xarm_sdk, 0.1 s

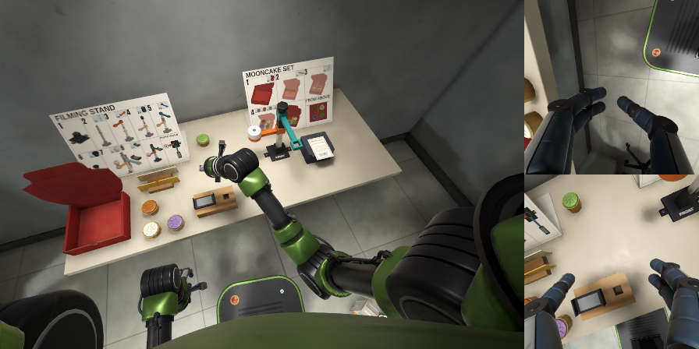R 539 62 990, 47 0 -88, -16 -98 -8, 105, tips 0 -62 145, 12 61 146, -12 60 146. L 211 229 828, 38 2 -92, -92 -4 -38, 15, tips 0 17 145, 12 -16 147, -12 -15 146. Camera 98 -10 1672, 50 -8 -86, -16 -99 0
right.set_servo_cartesian([538.7, 62.4, 989.9, -174.8, -27.7, -11.4])
right.set_gripper_position(709)
right.move_thumb(0.0, -61.7, 145.5)
right.move_index(11.5, 61.0, 146.4)
right.move_middle(-11.5, 60.2, 146.3)
left.set_servo_cartesian([211.0, 228.9, 828.4, -157.4, 0.1, -87.3])
left.set_gripper_position(100)
left.move_thumb(0.0, 16.5, 145.2)
left.move_index(11.5, -15.6, 146.8)
left.move_middle(-11.5, -15.3, 146.4)

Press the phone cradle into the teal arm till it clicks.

right.set_servo_cartesian([495.0, 124.2, 956.0, -178.5, -23.9, 1.2])
right.set_gripper_position(712)
right.move_thumb(0.0, -61.7, 145.2)
right.move_index(11.5, 61.3, 146.2)
right.move_middle(-11.5, 60.6, 146.2)
left.set_servo_cartesian([210.7, 228.8, 828.5, -157.4, 0.1, -87.3])
left.set_gripper_position(103)
left.move_thumb(0.0, 16.8, 145.3)
left.move_index(11.5, -15.5, 146.9)
left.move_middle(-11.5, -15.7, 146.5)
